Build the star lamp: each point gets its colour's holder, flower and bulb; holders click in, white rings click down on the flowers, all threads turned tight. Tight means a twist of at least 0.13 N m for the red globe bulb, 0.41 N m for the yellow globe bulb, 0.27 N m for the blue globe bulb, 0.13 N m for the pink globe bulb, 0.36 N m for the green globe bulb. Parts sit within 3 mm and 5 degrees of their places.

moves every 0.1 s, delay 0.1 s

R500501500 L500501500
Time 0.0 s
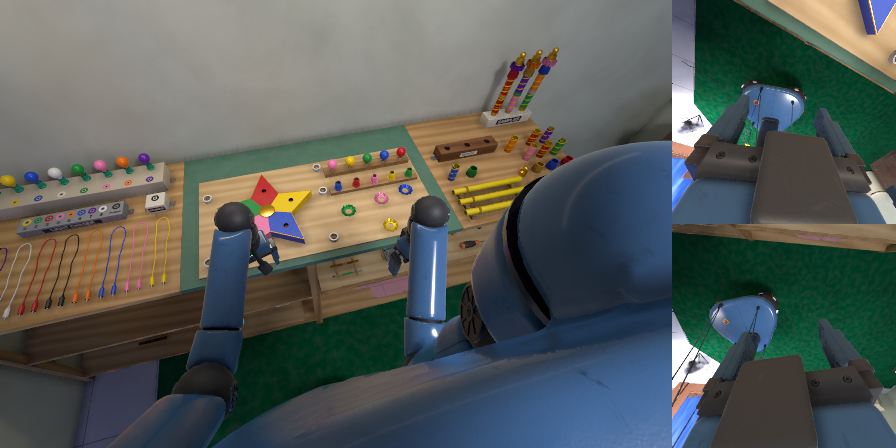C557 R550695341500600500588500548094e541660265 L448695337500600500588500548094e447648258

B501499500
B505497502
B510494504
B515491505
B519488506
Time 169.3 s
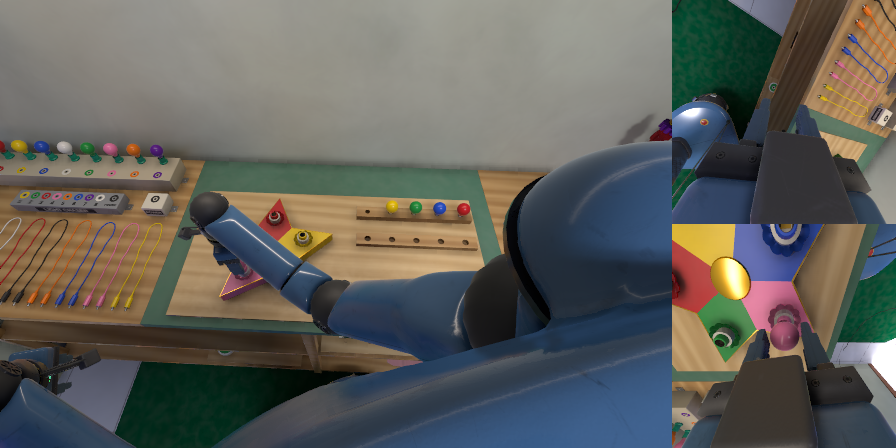C557 R436689339500600500529500404047e501645294 L365672270467591524482469593039e441660217

R500501500500493500500
hold
hold
R500501500500500500481
hold
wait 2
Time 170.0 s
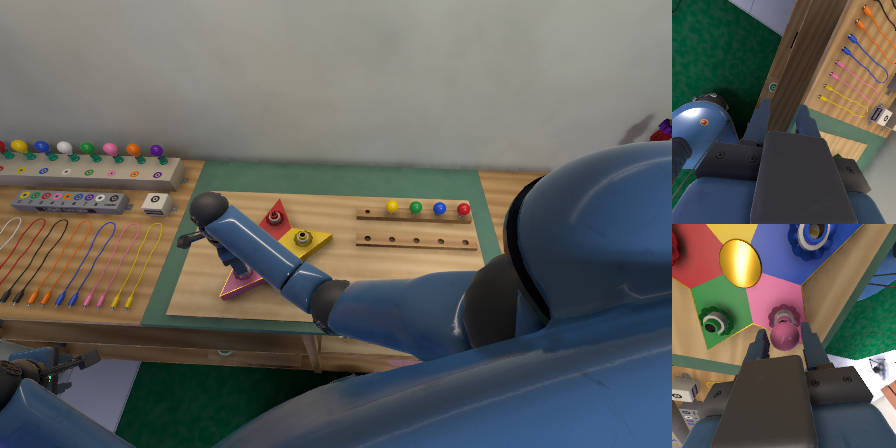C557 R436689339500600500541500409046e500645294 L365672270467591524482469593039e441660217

hold
hold
hold
R500505499
R501509499500501500500
R501511499500505500500
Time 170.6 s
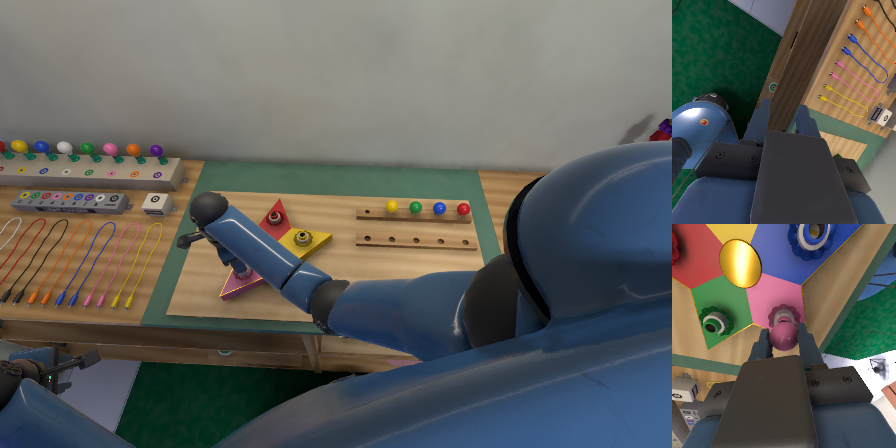C557 R436690339500600500540500409037e500645294 L365672271467591524482469593039e441660217

R501513500499511500500
R501513500499521500500
R501513500499529500500
R501513500499533500500
R501513499499535500500
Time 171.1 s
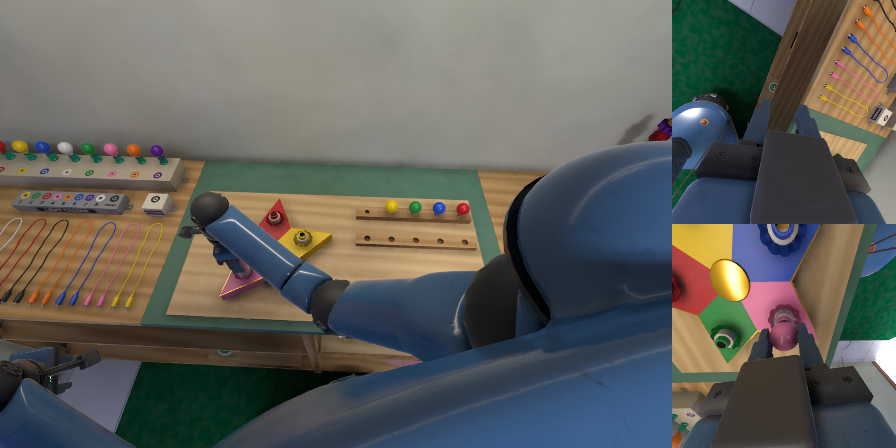C557 R436690340499600500500500400037e500645294 L365672271467591524482469593039e441660218

R501513499499535500500
R501513499499532499500
R501513500499521499500
hold
hold
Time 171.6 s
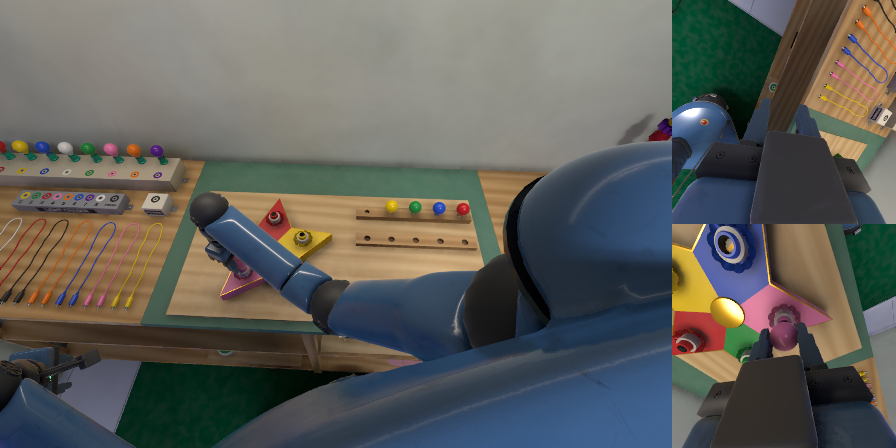C557 R435690340500600500458500409037e500645295 L365672271467591524482469593039e441660218

R501507500499501500540 L504508509501501498515
R500502500 L510515518503503495500
R500501500 L517519528505505493500
R500500500 L524522536508506491500
L532524543512506487500
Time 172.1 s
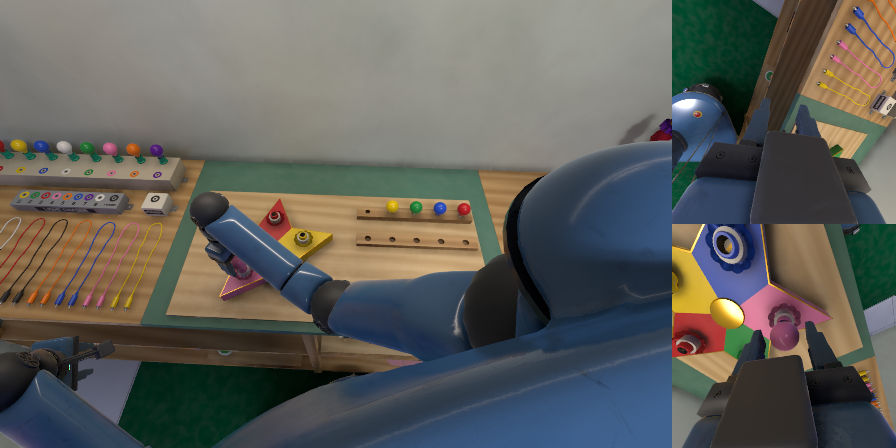C557 R436690339500600499457499410073e501645293 L373680281478592532484464592053e442660216

R501499499 L538525549514505483500
L541522553515503481500
R500500500500499500500 L543518555517501479500
R505493501501493501500 L544512555517499475500
R512485502502487502500 L542507552516497473500
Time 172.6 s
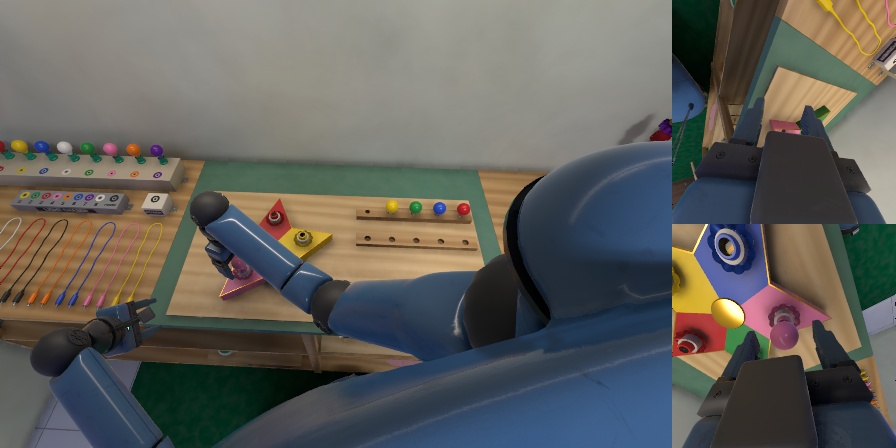C557 R437687339499600500461500408077e502646293 L395690310513580558470447580054e441659219

R523483504503483503500 L540502549515495471500
R533483506505480504500 L536499546513493469500
R545484509506477504500 L530498543510491469500
R554486512507475503500 L525500541508490469500
R557490514509474501500 L520504537504490469500
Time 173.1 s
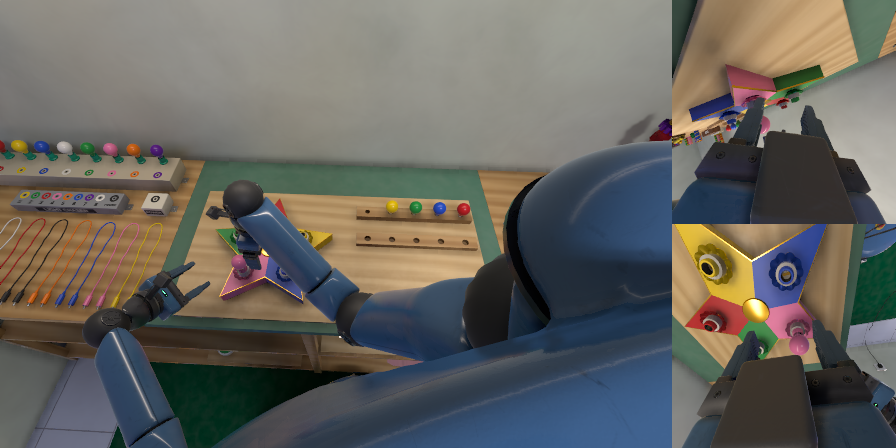C557 R457678343490599508500508400077e516653288 L414690336541550577432460562054e437658226

R557492516510473500500 L515507533501491471500
R558494518509472497500 L509508529499491475500
R558497519509471495500 L505509523498492479500
R558499520508470492500 L503508516497494485500
R559500522506469490500 L502506511498497491500
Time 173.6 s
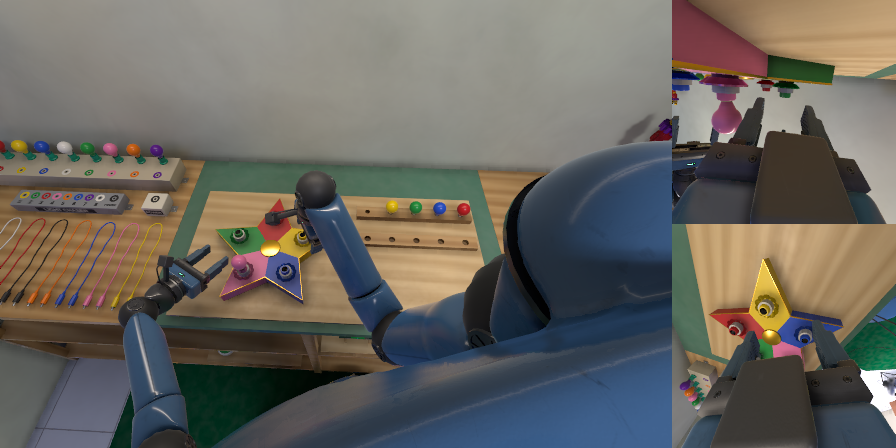C557 R489674353488597519552522418077e531658282 L419694350547532582414496550054e433656236

R558502524505469489500 L501504505499498496500
R558503525504469489500
R557504526503469489500 L500501500500500500500
R556506527501469489500 L499501500
R555508529499470489500
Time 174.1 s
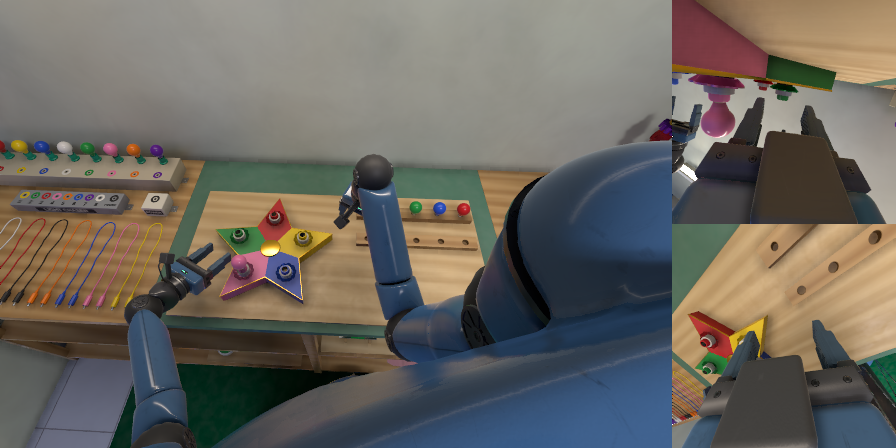C557 R521675366495598520593512464077e537657286 L419695351547531583413500549054e432655237

R554509530497471490500
R553511531494471491500
R552513532493471493500
R550516532493473495500
R547519531493475497500
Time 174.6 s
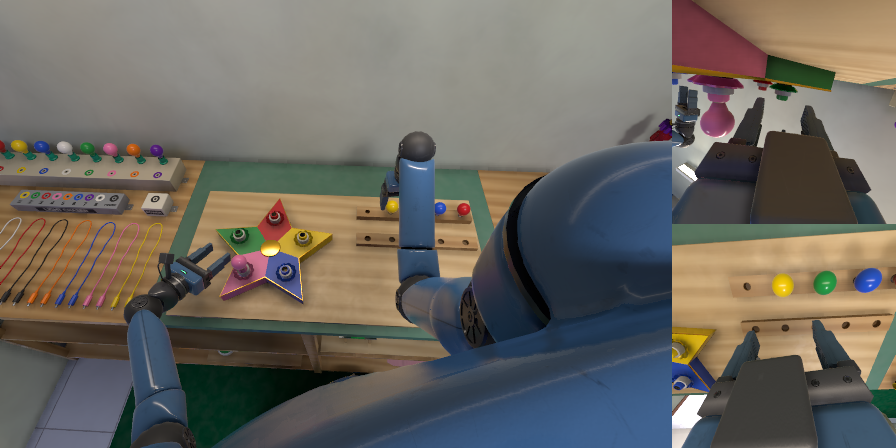C557 R549681383500600508598498518077e544651303 L419695351547531583413500549054e432655237

R539522527493477498500
R529523522494479499500
R518521514497481500500 L500501500
R509517507500484500500
R503510503501491499500
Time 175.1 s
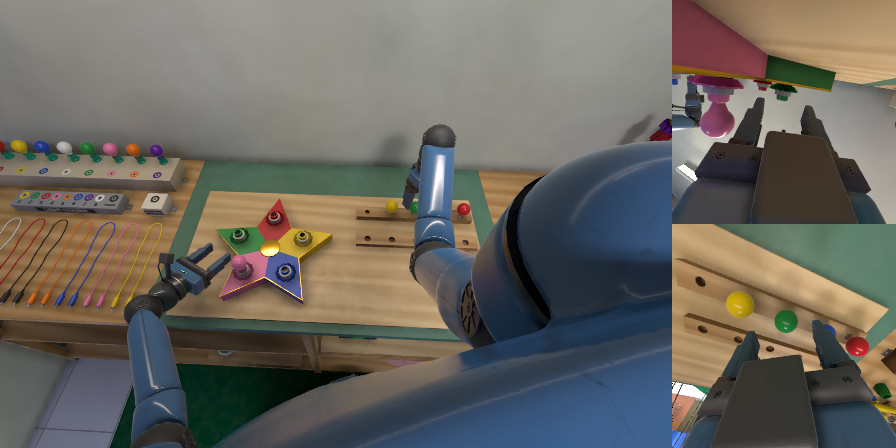C557 R563692392500600500584500554077e550645314 L419695351547531583413500549054e432655237

hold
R500501500500500500500
R500501500
R500503501500500500460
R500516500500500500460
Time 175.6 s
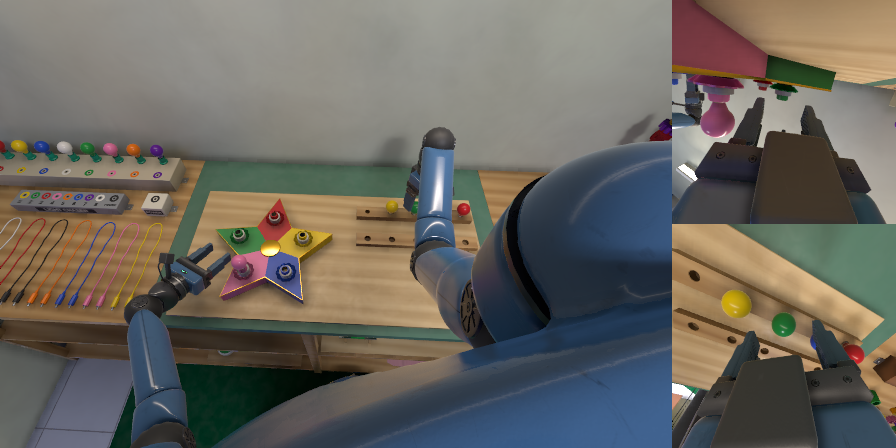C557 R564693393500600500583500556077e550644315 L419695351547531583413500549054e432655237

R500528499500500500460
R500525499
R500515500500500500463
R500507500
hold
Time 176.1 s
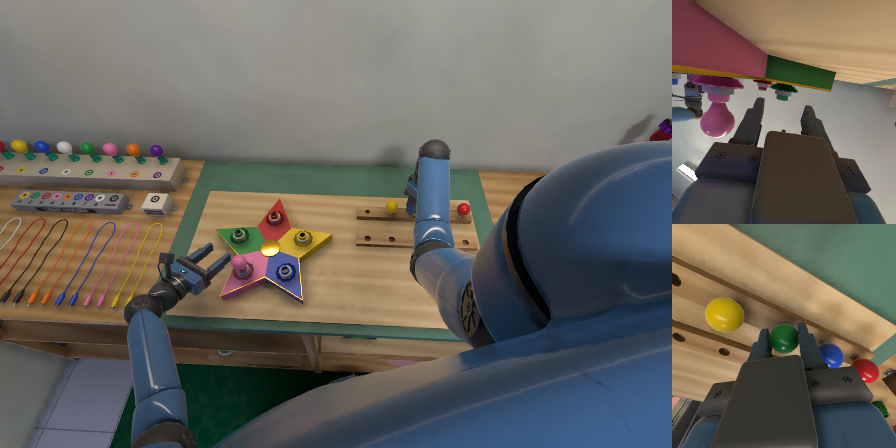C557 R564702393500600500583500556038e550645314 L419695351547531583413500549054e432655237

hold
hold
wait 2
R500495499
R500486499500499501500
R498476500500492500500
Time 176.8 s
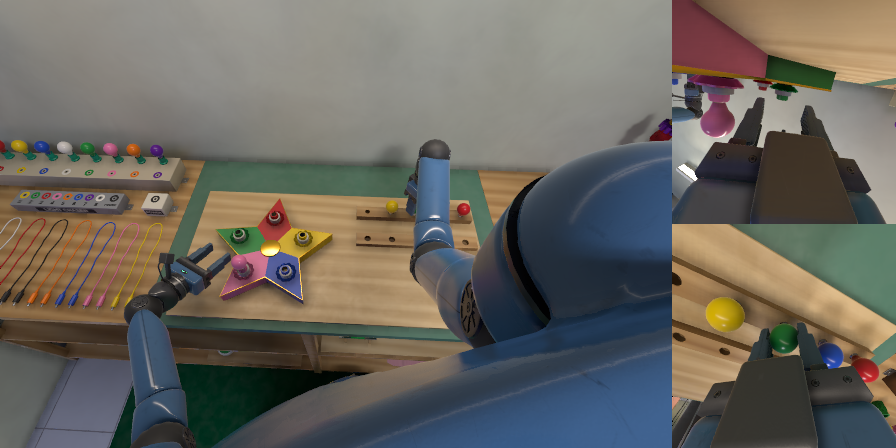C557 R563700393500600500583500556037e550645314 L419695351547531583413500549054e432655237

R494468499500484500500
R483464497500478500500
R469465494500475500500
R456476491500473500500
R447488490501470500500
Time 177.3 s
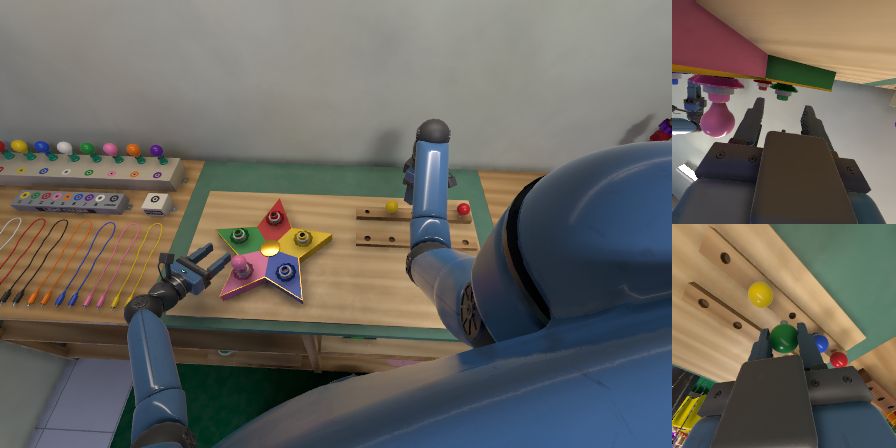C557 R553682391500600501557499582037e545646313 L419695351547531583413500549054e432655237

R443497489501467500500
R442500489501466500500
R442502489501465500500
R442501489501463500500
R442501489499462500500
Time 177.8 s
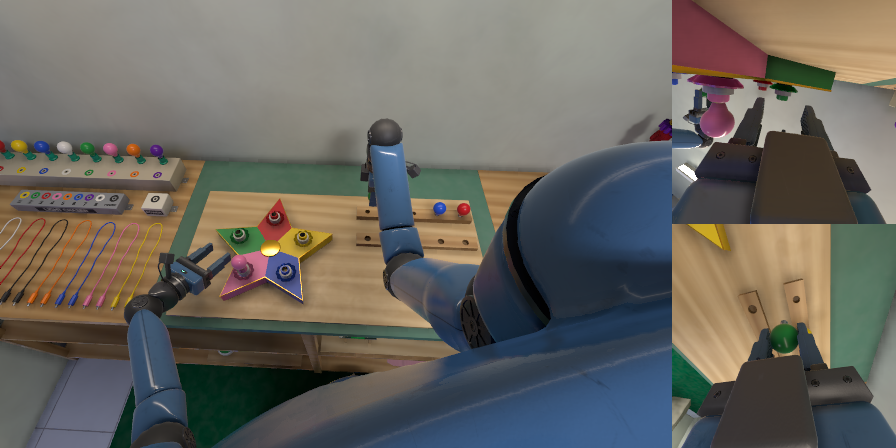C557 R521681385500600503495497600037e533648308 L419695351547531583413500549054e432655237

R442501489498461500500
R443501488498461500500
R443501488499461499500
R442501489499460500500
R442501489500461501500
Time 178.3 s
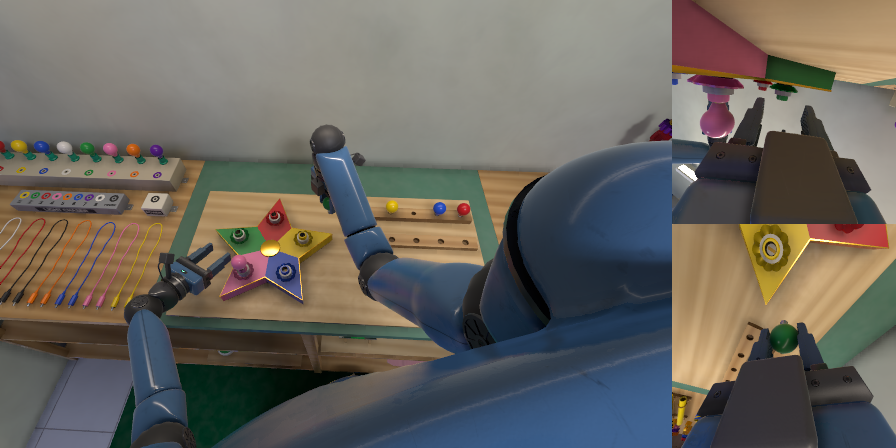C557 R489681379501600500427501569037e519645309 L419695351547531583413500549054e432655237

R443501489500462501500
R443500489500463500500
R442500489500464500500
R442501489500465501500
R443501489500467501500
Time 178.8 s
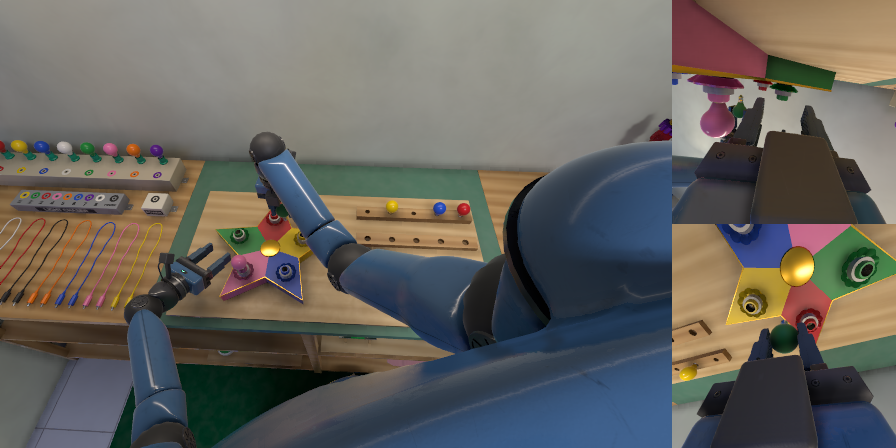C557 R457681373501600500400501503037e503637311 L419695351547531583413500549054e432655237

R444501489500469501500
R451501490500472501500
R461503492500474501500
R475508496500477501500
R487511498501481501500
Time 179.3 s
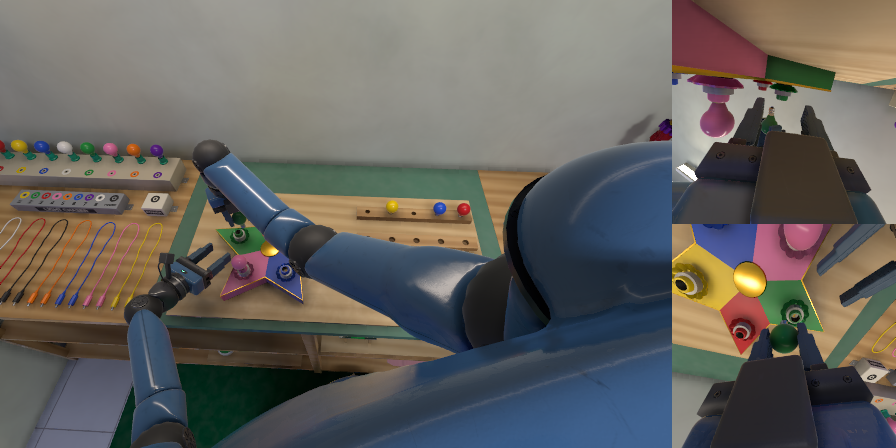C557 R430682367500600500414500449037e488625313 L419695351547531583413500549054e432655237

R496509500501489501500
R500504500500497500500
hold
hold
R501504500
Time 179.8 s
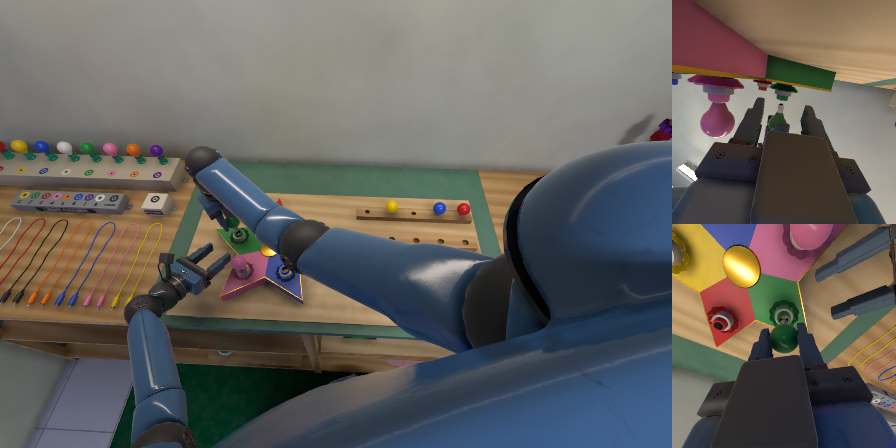C557 R428684367500600500421500438037e487624313 L419695351547531583413500549054e432655237

R501507500
R501509499
R500510500
R500511500
R500510500500504500500
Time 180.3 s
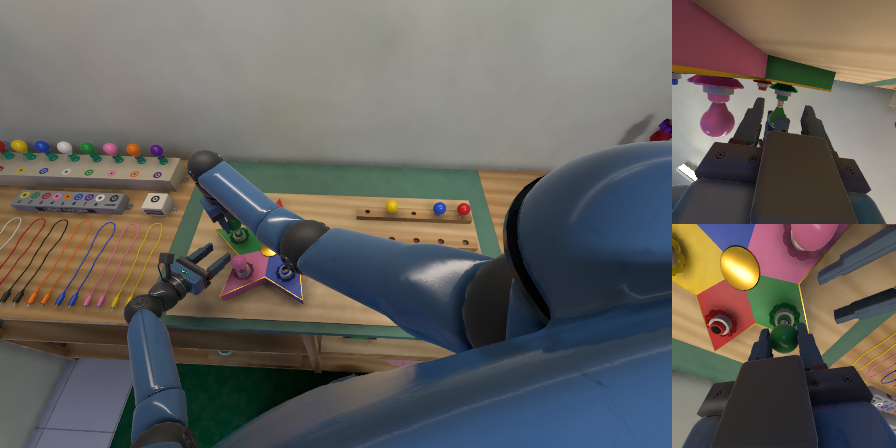C557 R428688367500600500421500438037e487624313 L419695351547531583413500549054e432655237

R500507500500523500500
R500505500500544500500
R500505500500554500500
R500505500500556500500
R501505500500556500500
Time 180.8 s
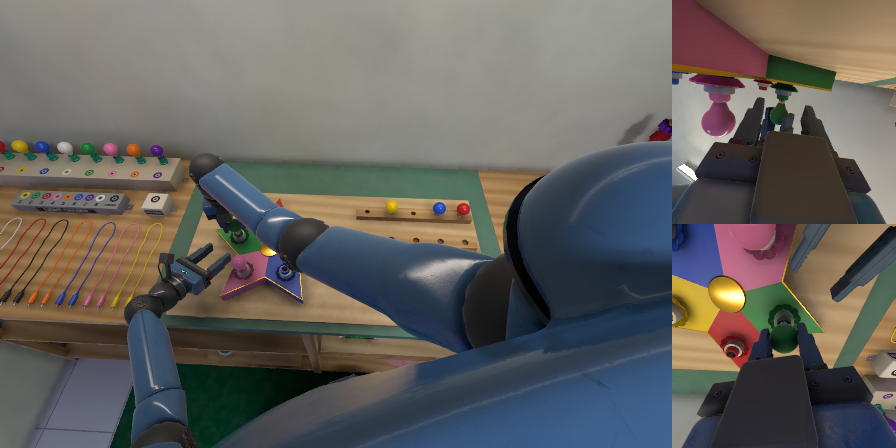C557 R428689367500600500400500499037e487624314 L419695351547531583413500549054e432655237

R501505500500556500500
R501505500500557500500
R501505500500557499500
R501505500499556499500
R501505500500556500500
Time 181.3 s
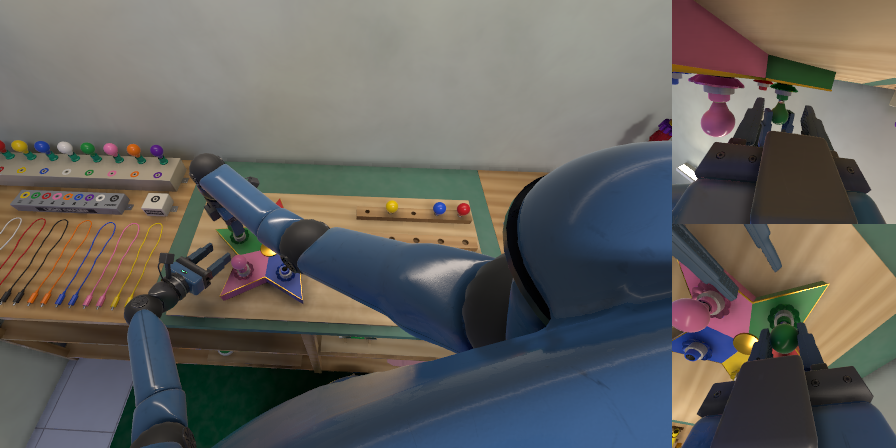C557 R428689367500600500451500587037e487624314 L419695351547531583413500549054e432655237

R501505500500556500500
R501505500499556500500
R501505500499556500500
R501504500499556499500
R501504500499556499500
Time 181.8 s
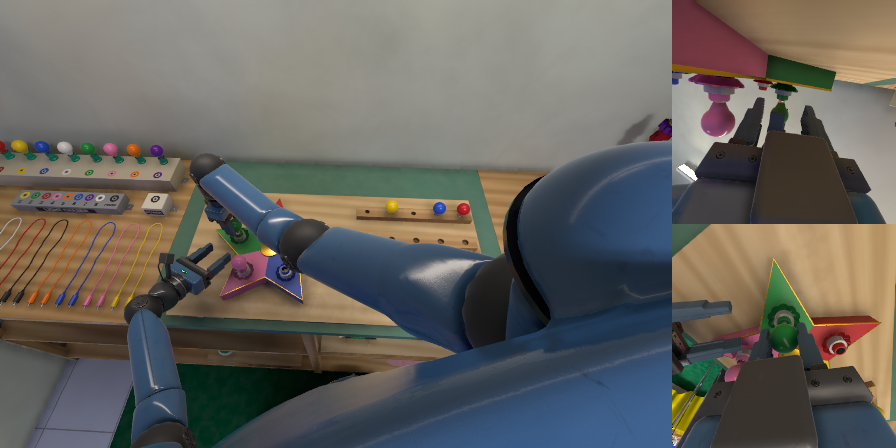C557 R428690367499600500552500585037e487624314 L419695351547531583413500549054e432655237

R501504499500557500500
R501503499500557500500
R501503499499556500500
R501503500499556500500
R501502499499556500500
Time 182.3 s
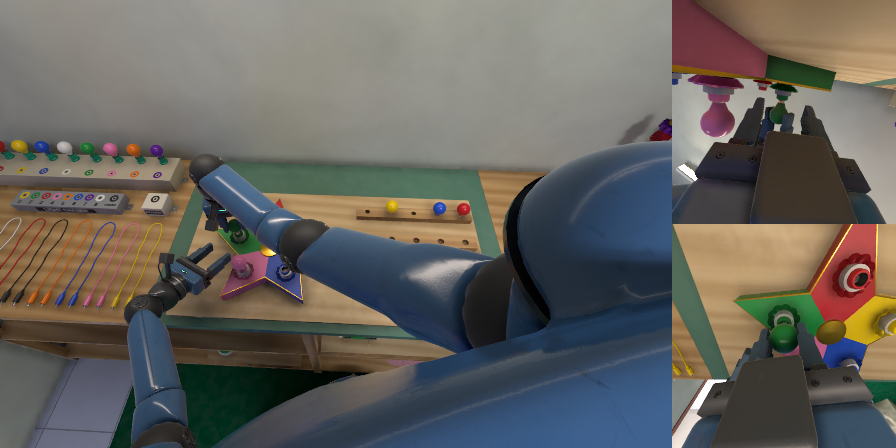C557 R428690367500600501600500496037e487624314 L419695351547531583413500549054e432655237

R501502499500556500500
R500502499500556500500
R500502499499556500500
R500501499500555500500
R500501499500555500500
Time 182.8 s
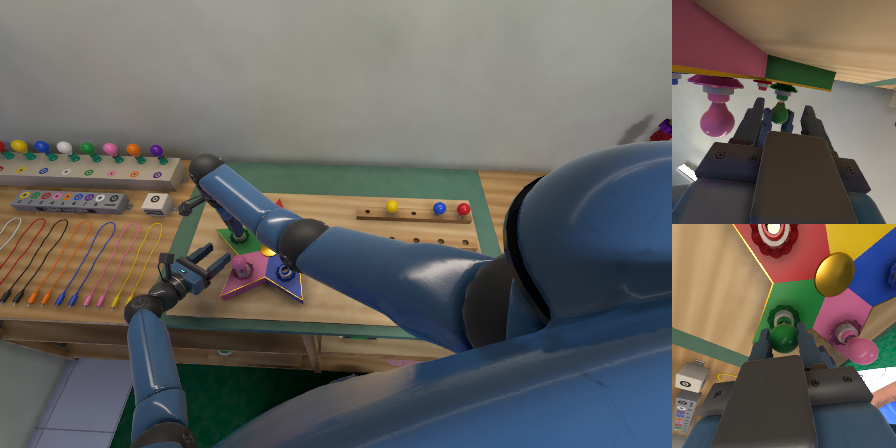C557 R428690367500600500544500410037e487624314 L419695351547531583413500549054e432655237

R500501500500556501500
R500501500500556501500
R500501500500552500500
R500501500500531500500
R500501500500511500500
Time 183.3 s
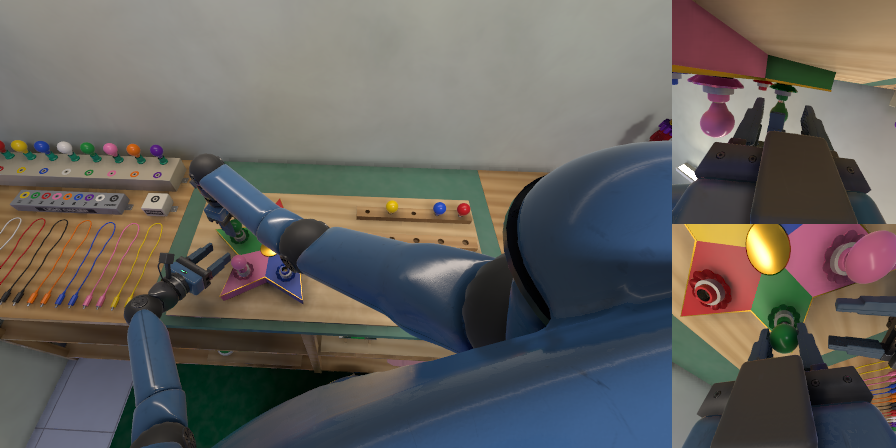C557 R428690367500600500449500414037e487624314 L419695351547531583413500549054e432655237

hold
hold
R500501500500500500510
hold
hold
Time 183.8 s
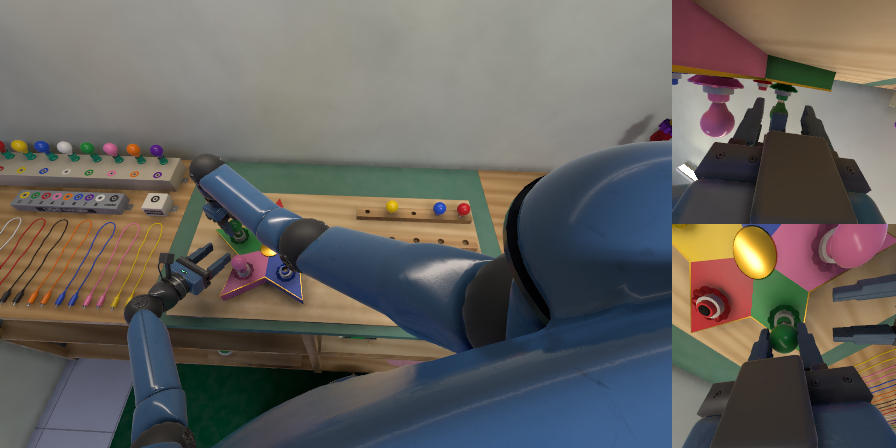C557 R428690367500600500446500416046e487624314 L419695351547531583413500549054e432655237

hold
R500501500500496500500
R500499500500476500500
R500497500500455500500
R500498500500447500500
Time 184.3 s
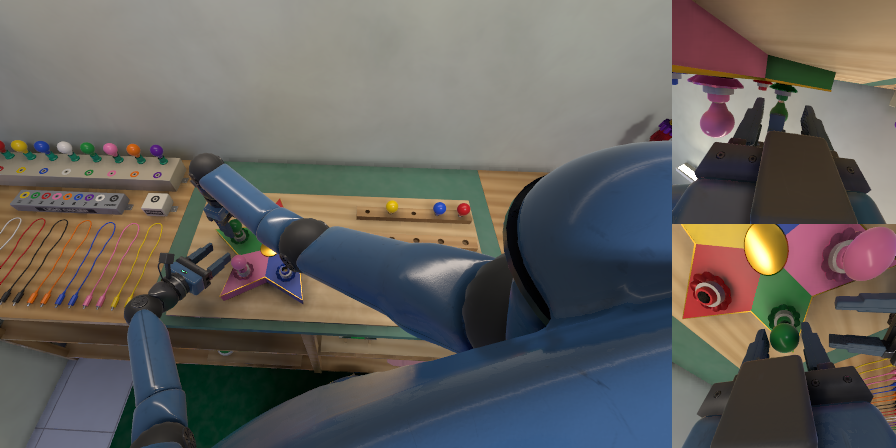C557 R428689367500600500479500402047e487624314 L419695351547531583413500549054e432655237

R500501500500445500500
R500501500500444500500
R500501500500444500500
R500501500500445500500
R500501499500445500500
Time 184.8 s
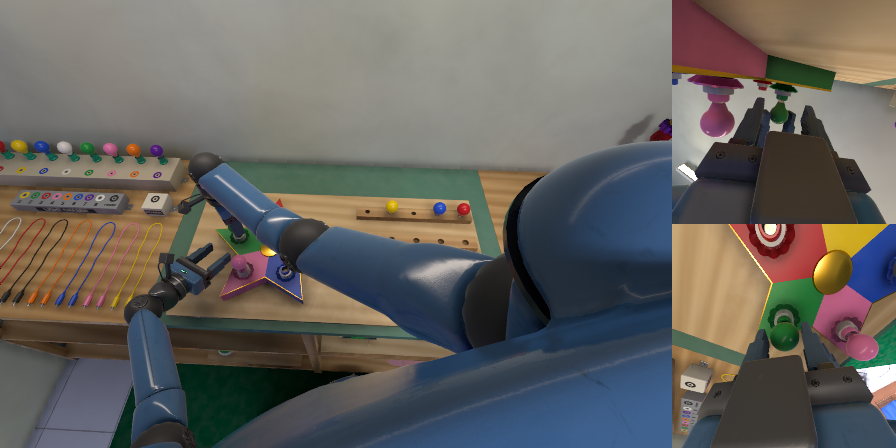C557 R428689367500600500575500434047e487624314 L419695351547531583413500549054e432655237

R500501499500445500500
R500501500500444500500
R500501500500444500500
R500501500500445500500
R500501500500445500500
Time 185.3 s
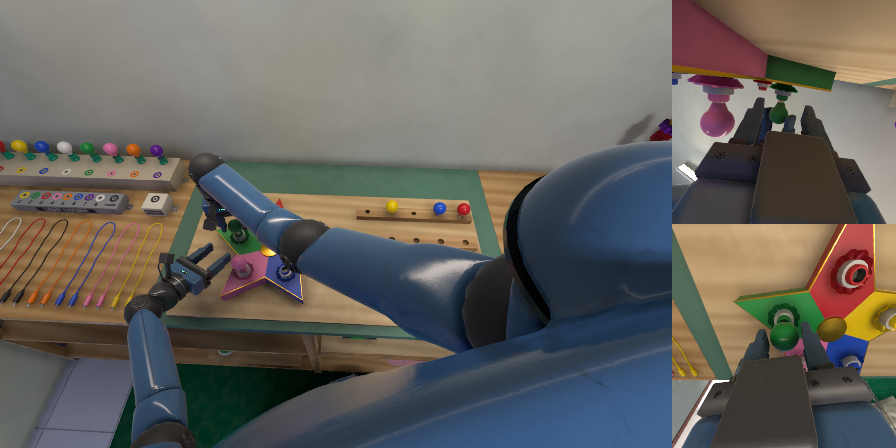C557 R428689367500600500594500533047e488624313 L419695351547531583413500549054e432655237

R500501500500445500500
R500501500500445500500
R500501500500444500500
R500501500500445500500
R501501500500445500500
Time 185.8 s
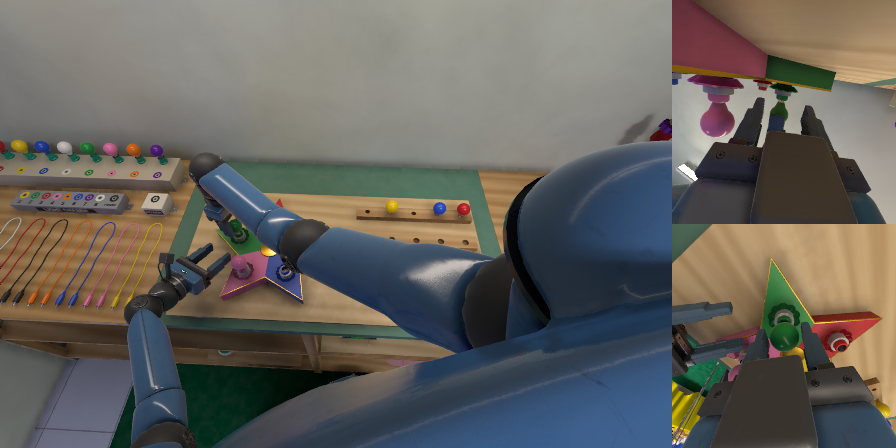C557 R428689367500600500517500599047e488624314 L419695351547531583413500549054e432655237

R501501500500445500500
R500501500500445500500
R500501500501444500500
R500501500501444500500
R500501500500445500500
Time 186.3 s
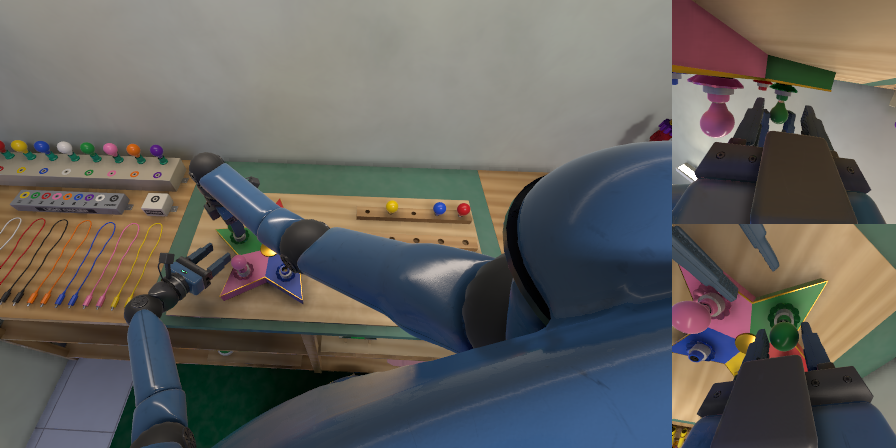C557 R429689367500600500422500562047e488624313 L419695351547531583413500549054e432655237

R500500500500445500500
R500501500500445500500
R500501500500444500500
R500501500500444500500
R500501500500449500500
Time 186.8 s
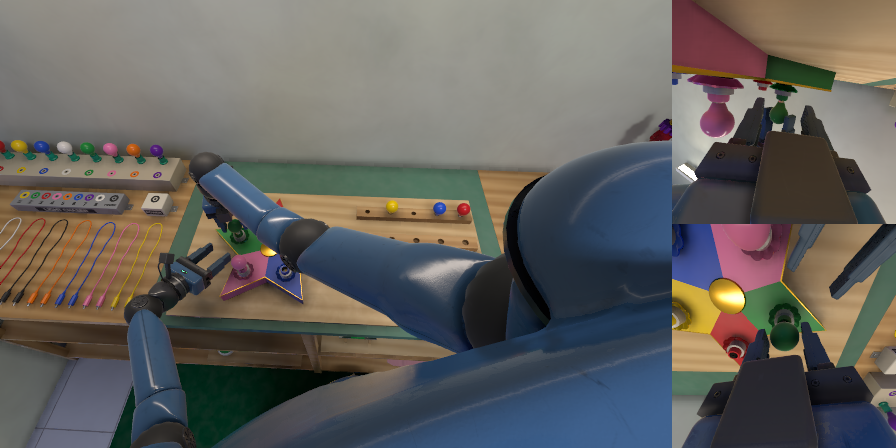C557 R429689367500600500408500462047e488624314 L419695351547531583413500549054e432655237

R500501500500469500500
R500501500500489500500
hold
hold
R500500499500500500481
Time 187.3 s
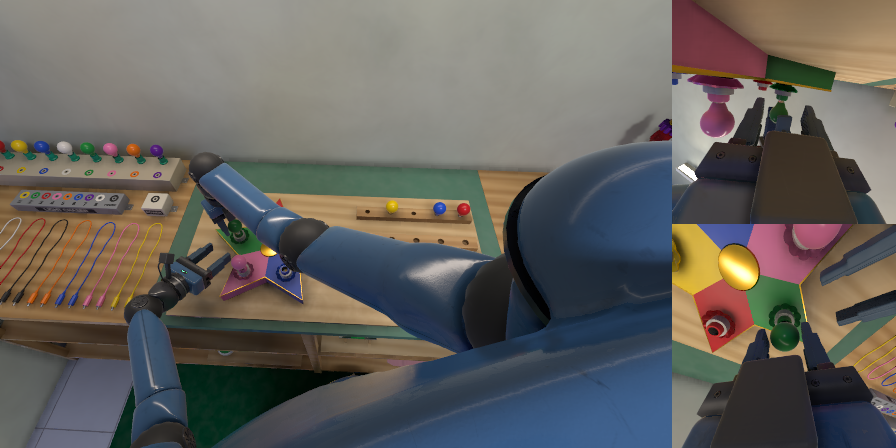C557 R429689367500600500422500438047e487624314 L419695351547531583413500549054e432655237

hold
R500501500
hold
hold
hold
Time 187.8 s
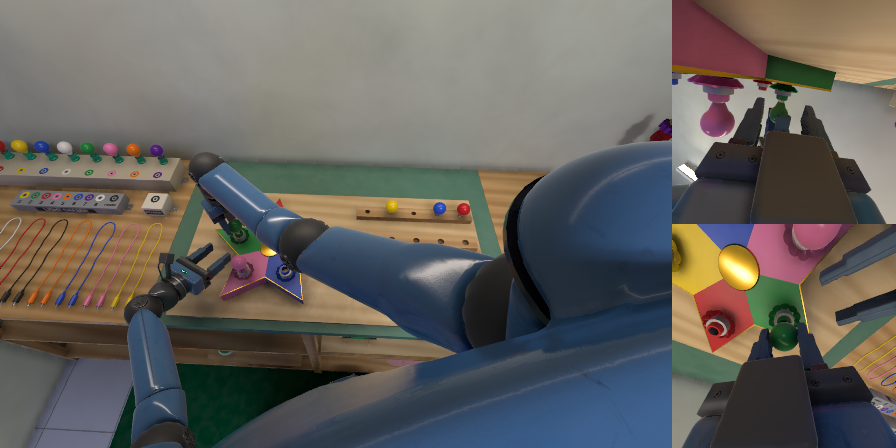C557 R429689367500600500422500437037e487624314 L419695351547531583413500549054e432655237

R500501500500504500500
R500501500500524500500
R500501500500545500500
R500501500500554500500
R500501500500555500500
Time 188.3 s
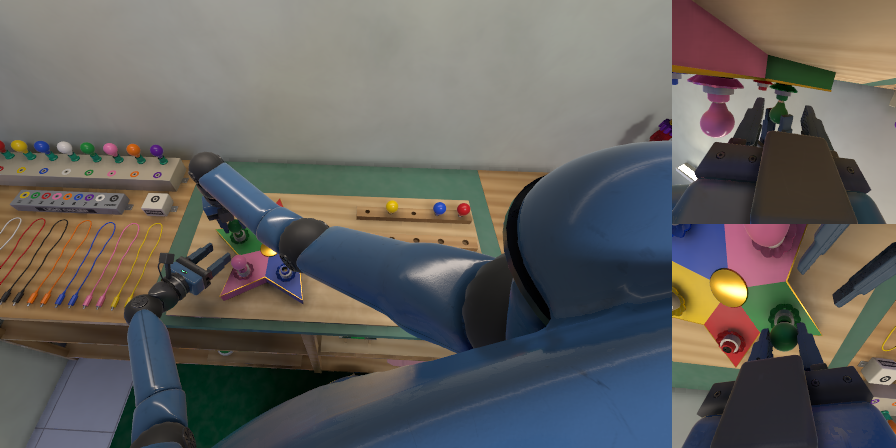C557 R428689367500600499401500489037e487624314 L419695351547531583413500549054e432655237

R500501500501555500500
R500501500501556500500
R500501500500556500500
R500501500500555500500
R500501500500556500500
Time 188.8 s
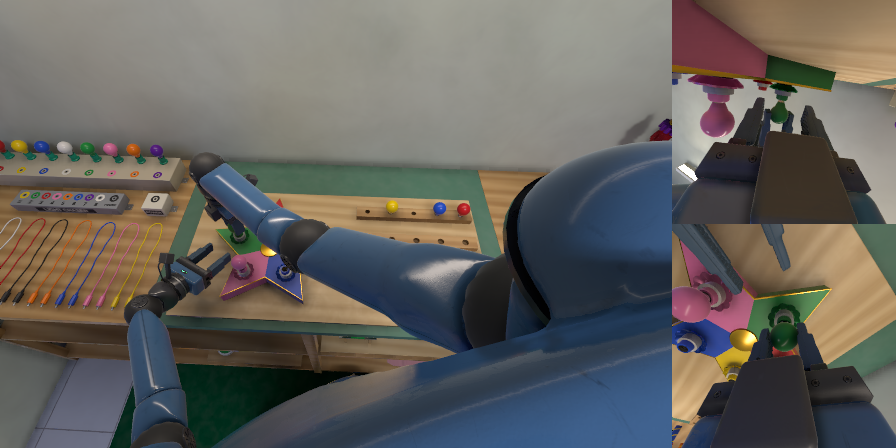C557 R428689367499600500442500582037e488624313 L419695351547531583413500549054e432655237

R500501500500556499500
R501501500500555499500
R501501500500555500500
R501501500500556500500
R501501500500556499500
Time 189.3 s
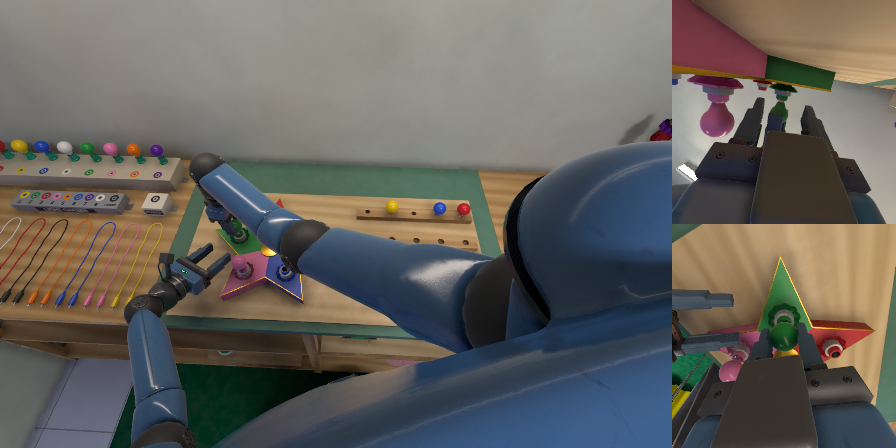C557 R428689367499600500543500590037e488624313 L419695351547531583413500549054e432655237

R501501500500556499500
R501501500500555500500
R501501500500555500500
R501501500500555500500
R501501500500555499500
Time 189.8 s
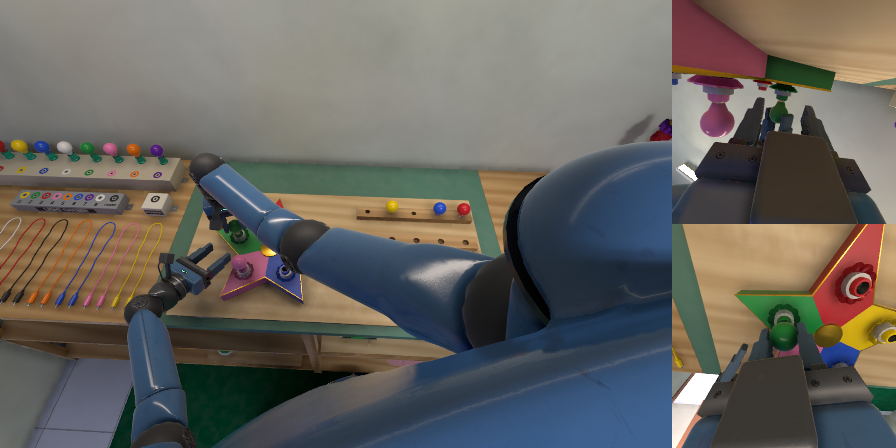C557 R428689367499600500600500507037e488624313 L419695351547531583413500549054e432655237

R501501500500556499500
R501501500500556500500
R501501500500555500500
R501501500499555500500
R500501500499556500500
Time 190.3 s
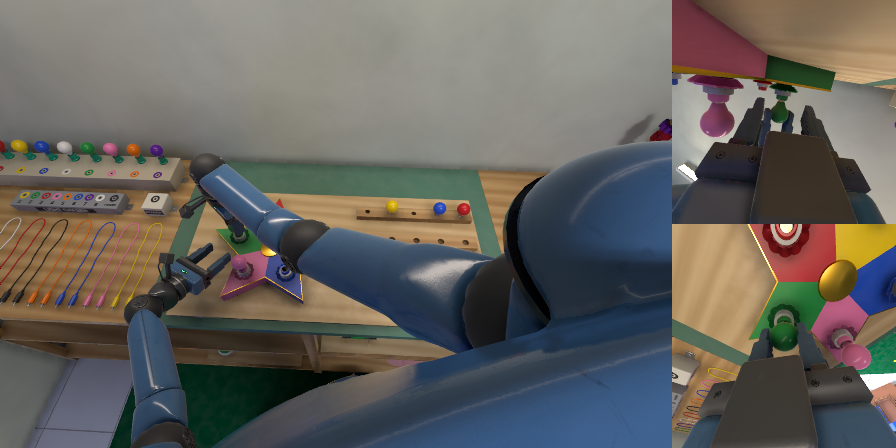C557 R428689367499600500554500416037e488624314 L419695351547531583413500549054e432655237

R500501499500556499500
R500501499500556499500
R500501499500555500500
R501501500500551500500
R500501500500532500500
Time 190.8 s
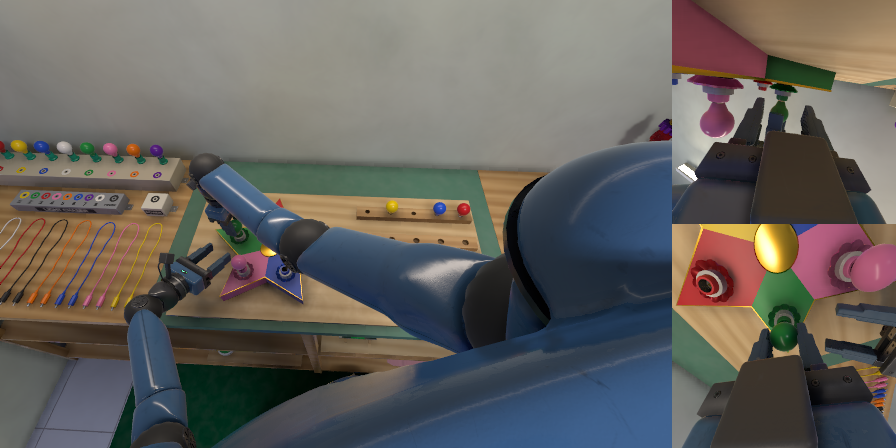C557 R428689367500600500455500411037e488624313 L419695351547531583413500549054e432655237

hold
R500501500500502500500
hold
hold
R500501500500500500510
hold
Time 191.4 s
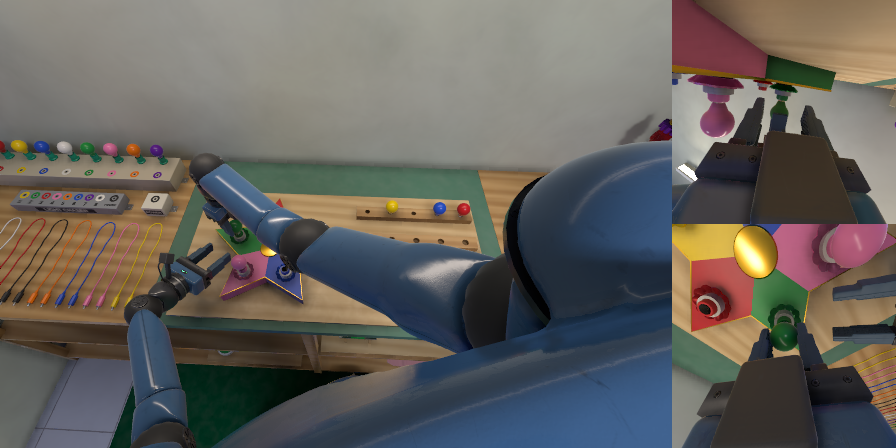C557 R428690367500600500446500416037e487624314 L419695351547531583413500549054e432655237

hold
hold
R500501500500496500500
R500501499500478500500
R500501499500458500500
